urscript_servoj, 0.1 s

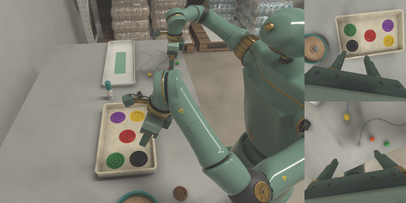R joints 133 69 -92 120 -119 128 -153, 466 -316 96, 0 0 -100, -34 -94 0, 110. L joints 108 23 -55 86 127 -140 85, 646 125 144, 28 -12 -95, -40 -92 -1, 55. Torso joints 127. Camera 673 515 656, -9 -72 -69, -99 14 -2
servoj([2.3220, 1.1981, -1.6038, 2.0912, -2.0750, 2.2395, -2.6743]) # right
rq_move(0) # right
servoj([1.8889, 0.4094, -0.9657, 1.4966, 2.2231, -2.4442, 1.4878]) # left
rq_move(127) # left
set_torso([0.127])

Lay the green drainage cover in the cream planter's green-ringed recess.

halt
